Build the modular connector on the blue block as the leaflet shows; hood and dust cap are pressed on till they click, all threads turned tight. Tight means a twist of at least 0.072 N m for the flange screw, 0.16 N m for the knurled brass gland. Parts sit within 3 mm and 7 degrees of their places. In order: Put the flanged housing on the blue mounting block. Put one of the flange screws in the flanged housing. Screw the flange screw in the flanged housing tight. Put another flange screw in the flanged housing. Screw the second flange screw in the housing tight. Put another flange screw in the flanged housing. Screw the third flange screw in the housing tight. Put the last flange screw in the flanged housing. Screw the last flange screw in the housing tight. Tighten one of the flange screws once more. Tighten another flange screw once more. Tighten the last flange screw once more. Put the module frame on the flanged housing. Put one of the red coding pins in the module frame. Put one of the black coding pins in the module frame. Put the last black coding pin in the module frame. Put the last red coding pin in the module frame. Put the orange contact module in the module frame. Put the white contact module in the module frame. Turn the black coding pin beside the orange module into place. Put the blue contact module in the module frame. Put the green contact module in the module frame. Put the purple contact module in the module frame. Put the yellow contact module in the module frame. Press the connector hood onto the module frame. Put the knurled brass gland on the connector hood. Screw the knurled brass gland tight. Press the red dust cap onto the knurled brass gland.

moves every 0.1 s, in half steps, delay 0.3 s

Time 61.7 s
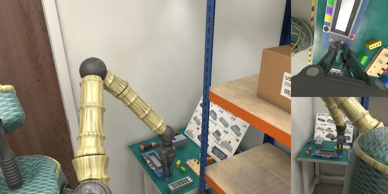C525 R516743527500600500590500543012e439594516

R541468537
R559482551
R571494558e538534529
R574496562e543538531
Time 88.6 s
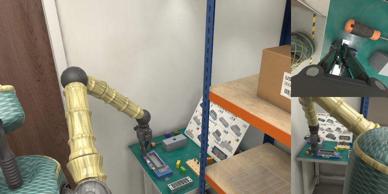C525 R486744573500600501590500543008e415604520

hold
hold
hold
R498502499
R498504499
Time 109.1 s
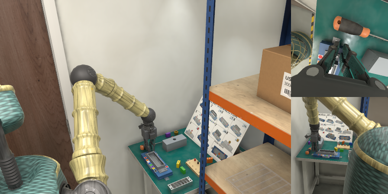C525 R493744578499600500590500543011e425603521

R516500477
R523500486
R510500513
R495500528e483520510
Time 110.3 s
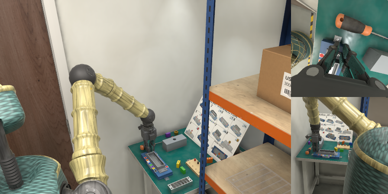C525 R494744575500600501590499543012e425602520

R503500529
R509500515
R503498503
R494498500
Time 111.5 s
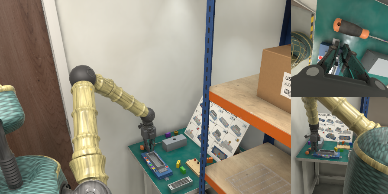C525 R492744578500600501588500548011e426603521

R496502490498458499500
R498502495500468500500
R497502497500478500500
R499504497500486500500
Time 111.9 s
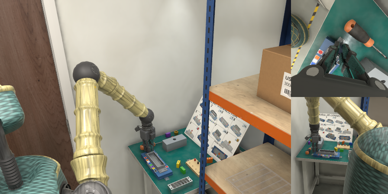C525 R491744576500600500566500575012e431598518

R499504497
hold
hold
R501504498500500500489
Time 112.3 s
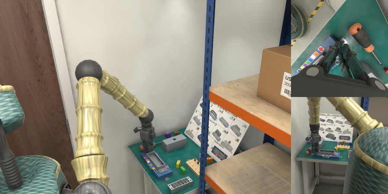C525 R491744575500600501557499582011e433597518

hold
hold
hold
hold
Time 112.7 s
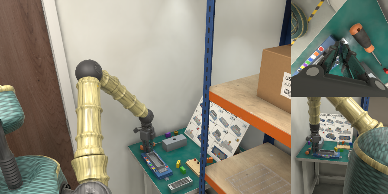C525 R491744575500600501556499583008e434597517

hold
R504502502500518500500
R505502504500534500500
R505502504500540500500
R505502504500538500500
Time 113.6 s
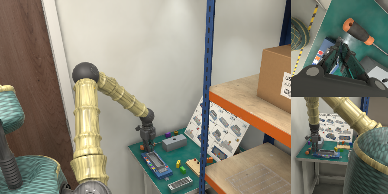C525 R492744576500600500571500570007e430599519

hold
R500516500
R501528498500504500500
R504532502500522500500
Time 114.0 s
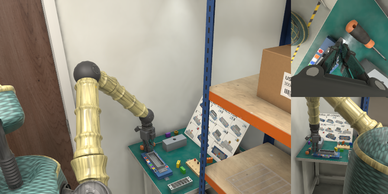C525 R491744576500600500568500573007e431598518

R507532503501546503500
R511532505502578501500
R517532505503604499500
R519532501503616499500
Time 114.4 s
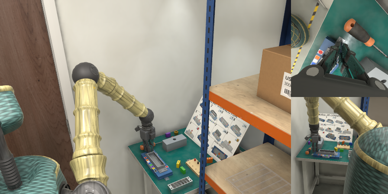C525 R492744576500600499576500565007e429600520

R518532499503612497500
R512532498503570499500
R504532500503528499500
hold
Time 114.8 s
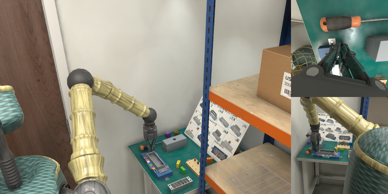C525 R496744577499600499599501487008e419611525

hold
R499514502503500499510
R500496500503500499507e490494493
R500466500503496499500e487480484
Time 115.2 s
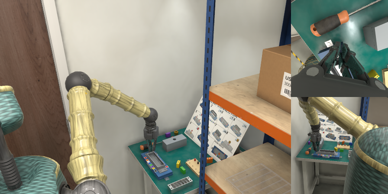C525 R497744577499600499597500475007e418612526

R502442494503488499500e491462475
R512446466503476499500e508450471
R525472437503466499500
R534492425500458500500
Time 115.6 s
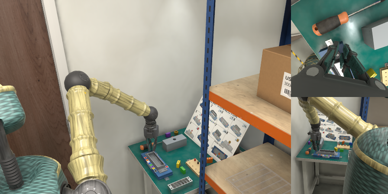C525 R497738576500600499598500479014e416608522

R535498423500452500500
R532500424500450500500
R532500424498448499500
R535500428498446499500
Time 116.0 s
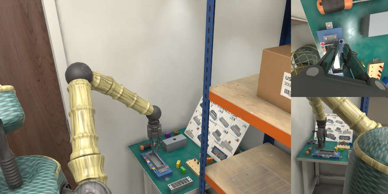C525 R503734561500600501599500510014e426596515

R534498430498446499500
R532498429498448499500
R530500430498450499500
R527512436498454499500
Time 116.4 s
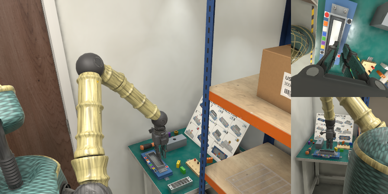C525 R511734545500600501587500549014e442585507

R523526445500458500500
R516536468500470500500
R507540490498482499500
R499532502498490499500
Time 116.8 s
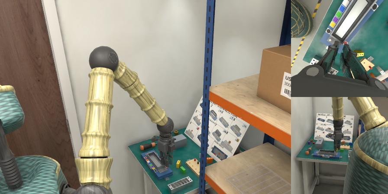C525 R516736533500600501568499574015e455579500

R499520502500494500500
R500508500
hold
hold
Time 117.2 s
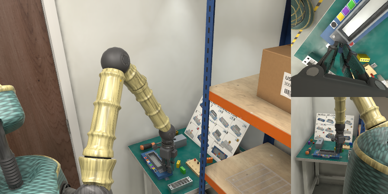C525 R518743530500600500557500582014e466580500

R500502500498500499486
hold
hold
hold
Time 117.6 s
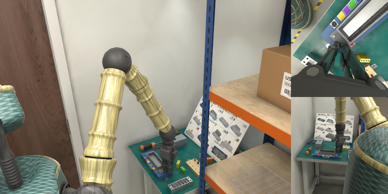C525 R518744530500600500557500582011e467581500

hold
hold
R497500497500518500500
R493500495500534500500
R493500495500538500500
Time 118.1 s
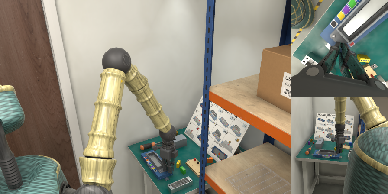C525 R518744530500600500557500582007e467581500

R493500495500538500500
R493500495500540500500
R493500495500536500500
R500500500500492500500
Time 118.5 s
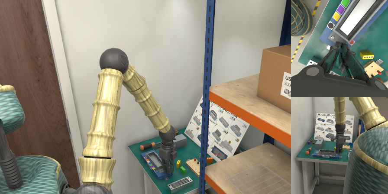C525 R517744529500600501574500567007e462582503

hold
hold
hold
hold
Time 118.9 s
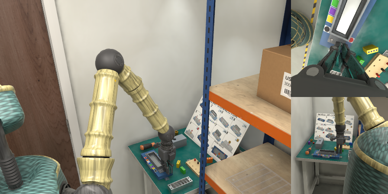C525 R517744529500600501580500560007e461582503

R500510500
R500520500
R500524500498502499500
R498524499496512498500
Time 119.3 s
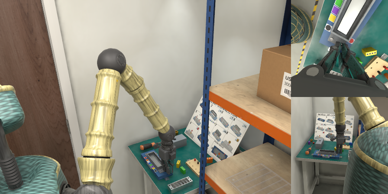C525 R517744529500600501579500561007e462582503

R491524496496554498500
R483522493496596498500
R480522496496614498500
R480524500496610498500
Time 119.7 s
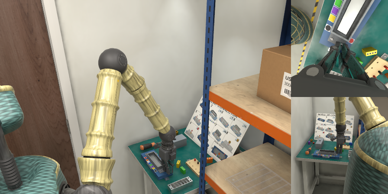C525 R517744529499600502581500559007e463582503

R488524503496570498500
hold
hold
R500524500498502499500
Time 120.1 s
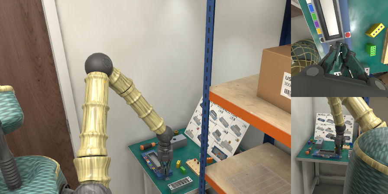C525 R513744528500600501598500481007e442590513

hold
hold
R499510502496500498510
R501500503496496498507
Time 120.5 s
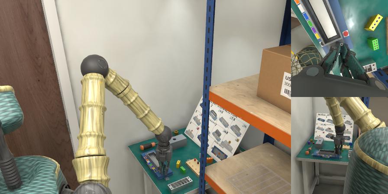C525 R513744528500600502597501476007e442590512

R504498502498476499500
R507500499498454499500
R512500498500438500500
R513500501500432500500
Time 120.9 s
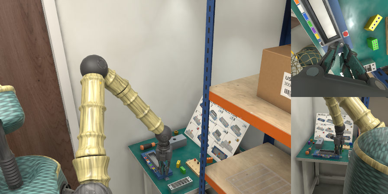C525 R513744529500600500598500479014e442590512

R512500503500430500500
R511502505500428500500
R511502505500428500500
R510502507501432498500
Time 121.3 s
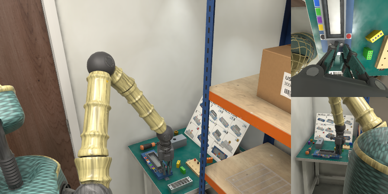C525 R515744528500600500598500519014e451586508

R506502507499444497500
R504502506498460499500
R503504503500474500500
R502504501500484500500
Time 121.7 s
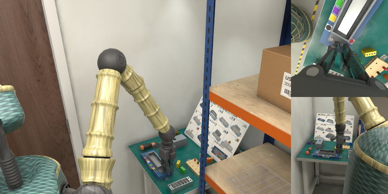C525 R518744530500600501571500571014e464581502

R500504500501492498500
hold
R500504500
hold
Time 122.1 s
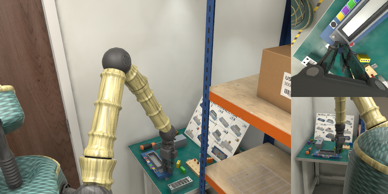C525 R518744530499600500556500583014e467581500

R500504500500502500486
hold
hold
R500502500
hold
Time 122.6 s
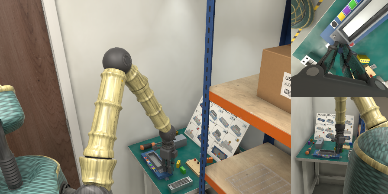C525 R518744531499600501556500583008e468581500

hold
R499502497498518499500
R496502494498534499500
R499500502500496500500
hold
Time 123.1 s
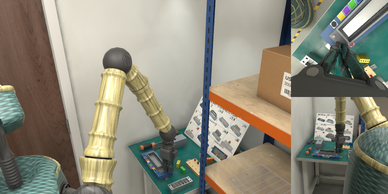C525 R518744530499600501557500582007e467581501

hold
hold
hold
R500512500501500498500
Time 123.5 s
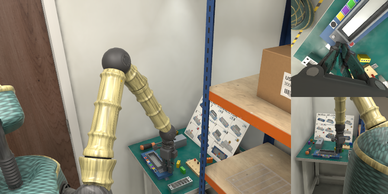C525 R518744530499600500558500582007e467581500

R499522497501506498500
R496524494501538498500
R491524492498574499500
R484524491496598498500
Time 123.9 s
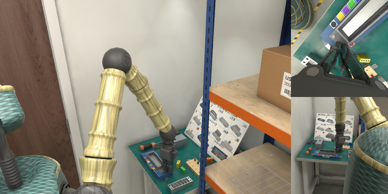C525 R518744530499600501558499582007e469581500

R482524492496612498500
R480524496496618498500
R480524500496612498500
R488524503498572499500
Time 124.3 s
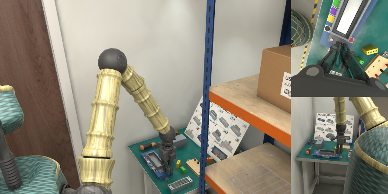C525 R516744529499600502588500548007e461583504

hold
R499524502498506499500
hold
hold
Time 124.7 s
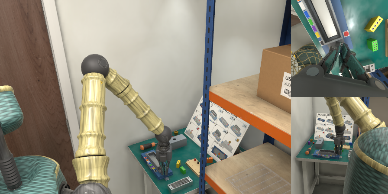C525 R513744528500600502597500476007e443590512

R499512502498502499510
R499500502498500499507
R500490500498490499500
R499482497498478499500
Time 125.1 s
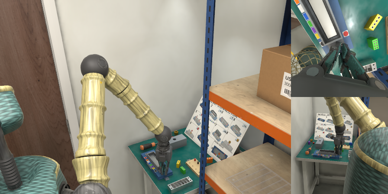C525 R513744528500600502597500476007e442590512

R496482494498460499500
R494488493498446499500
R494496493500438500500
R496498494500436500500
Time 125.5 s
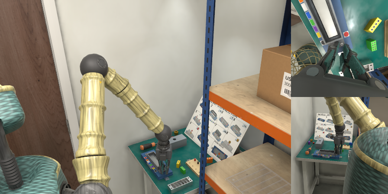C525 R513742528500600501599500484015e441588511

R495500496500436500500
R494504498500436500500
R496508500500434500500
R499512502498438499500
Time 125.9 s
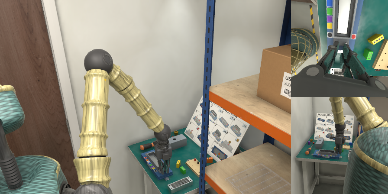C525 R512740527500600501596500529015e449582504

R500512504498452499500
R500512504500468500500
R499510502500480500500
R500506500500490500500
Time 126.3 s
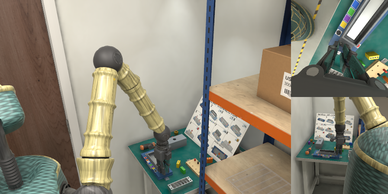C525 R511742527500600500568499574015e461579499

R500504500500496500500
hold
hold
R501504498500502500486
